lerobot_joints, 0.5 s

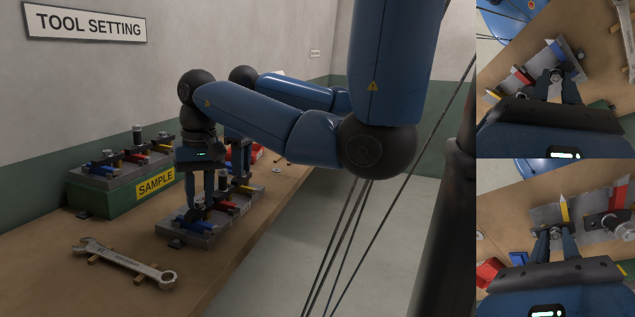R joints -30 -3 106 0 -103 35, 371 -45 80, 0 0 -100, 8 100 0, 27. L joints -12 -9 112 0 -103 -35, 371 155 79, 1 0 -100, 73 69 0, 27. Torso joints 826. Base. Camera 50 645 375, 41 -85 -33, -90 -44 3
{"right_j1.pos": -30.3, "right_j2.pos": -2.7, "right_j3.pos": 106.0, "right_j4.pos": 0.1, "right_j5.pos": -103.4, "right_j6.pos": 34.7, "right_grip.pos": 29, "left_j1.pos": -11.9, "left_j2.pos": -9.2, "left_j3.pos": 112.4, "left_j4.pos": -0.1, "left_j5.pos": -102.9, "left_j6.pos": -34.7, "left_grip.pos": 29, "t1.pos": 826.4, "forward.pos": 0.0, "left.pos": 0.0, "turn_left.pos": 0.0}

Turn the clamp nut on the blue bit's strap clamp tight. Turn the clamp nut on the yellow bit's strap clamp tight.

{"right_j1.pos": -30.4, "right_j2.pos": -2.7, "right_j3.pos": 106.1, "right_j4.pos": 0.1, "right_j5.pos": -103.4, "right_j6.pos": -31.4, "right_grip.pos": 29, "left_j1.pos": -11.9, "left_j2.pos": -9.1, "left_j3.pos": 112.3, "left_j4.pos": -0.1, "left_j5.pos": -103.0, "left_j6.pos": 31.5, "left_grip.pos": 29, "t1.pos": 826.4, "forward.pos": 0.0, "left.pos": 0.1, "turn_left.pos": 0.0}
